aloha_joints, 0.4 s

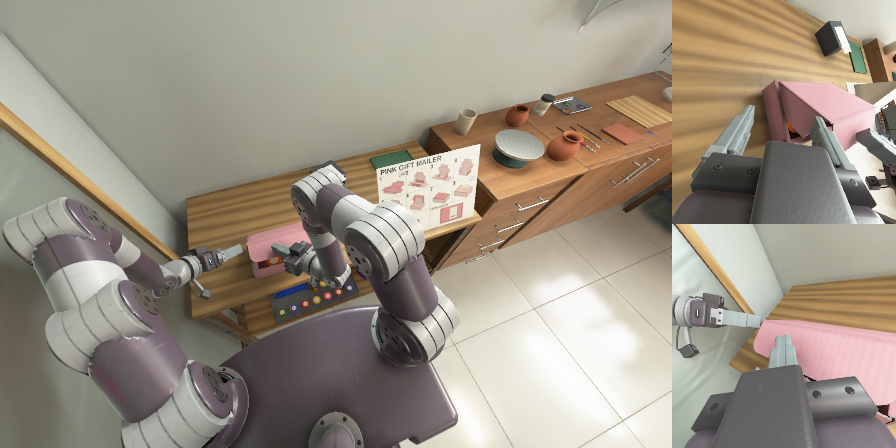R joints -20 42 52 104 -19 -91 7, 425 22 939, 74 62 -28, 58 -79 -21, 0. L joints 21 59 6 114 -71 -52 37, 488 176 905, 52 -60 -61, -38 -80 46, 81. Torso joints 771. Base. Head -20 56. Camera 9 -23 1635, 52 -19 -83, -34 -94 0
[0.366, 1.030, 0.099, 1.993, -1.241, -0.905, 0.646, 0.87, -0.348, 0.725, 0.906, 1.820, -0.336, -1.585, 0.114, 0.00, 0.771, 0.000, 0.000, 0.000, -0.349, 0.978]

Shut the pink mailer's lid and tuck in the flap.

[0.195, 1.203, -0.123, 1.613, -1.934, -0.842, 1.520, 0.94, -0.358, 0.764, 0.925, 1.792, -0.325, -1.612, 0.107, 0.00, 0.771, 0.000, 0.000, 0.000, -0.347, 0.978]
